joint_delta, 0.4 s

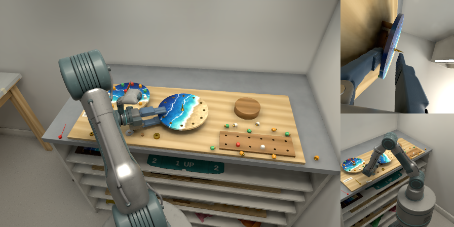R joints -38 31 127 -80 87 -112, 488 46 88, 50 -86 -12, 6 -10 99, 35. Torso joints 49. Base. Camera -201 -171 789, 68 19 -71, 21 -98 -5

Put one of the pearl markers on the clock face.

R468490494536512495500
